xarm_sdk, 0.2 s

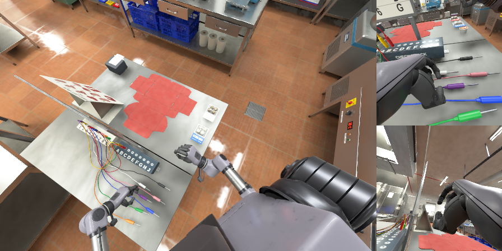R 333 -34 175, 73 63 -28, 44 -10 89, 8, tips 15 30 108, 22 63 109, 5 43 74, -11 40 66, -27 38 60. L 284 285 30, -34 -26 -90, -70 71 6, 9, tips 15 -30 108, 22 -63 110, 5 -44 74, -11 -40 66, -27 -38 59. Base. Head -34 69. Camera 206 -32 861, 30 -20 -93, -57 -82 0
right.set_servo_cartesian([333.3, -34.5, 174.8, 107.6, -20.5, 124.5])
right.set_gripper_position(71)
right.move_thumb(15.3, 30.2, 108.1)
right.move_index(22.3, 63.0, 109.4)
right.move_middle(5.0, 43.5, 74.3)
right.move_ring(-11.3, 40.0, 66.0)
right.move_little(-27.0, 37.6, 59.6)
left.set_servo_cartesian([284.4, 285.3, 30.2, 176.4, -25.0, -134.1])
left.set_gripper_position(76)
left.move_thumb(15.1, -29.7, 107.9)
left.move_index(22.3, -63.0, 109.6)
left.move_middle(5.0, -43.6, 74.4)
left.move_ring(-11.3, -40.4, 65.7)
left.move_little(-27.1, -37.7, 59.1)
base.move(0.0, 0.0, 0.0)
head.move(-34.4, 68.8)

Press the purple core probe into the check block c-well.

right.set_gripper_position(73)
right.move_thumb(15.1, 30.1, 107.7)
right.move_index(22.1, 63.1, 109.5)
right.move_middle(5.0, 43.5, 74.4)
right.move_ring(-11.6, 40.8, 65.6)
right.move_little(-27.5, 38.3, 59.0)
left.set_servo_cartesian([268.6, 273.3, 17.2, 176.4, -25.0, -136.1])
left.set_gripper_position(77)
left.move_thumb(15.2, -29.8, 107.9)
left.move_index(22.3, -62.4, 109.4)
left.move_middle(5.0, -43.4, 73.7)
left.move_ring(-11.4, -40.3, 65.6)
left.move_little(-27.1, -37.7, 59.2)
base.move(0.2, 0.1, 0.0)
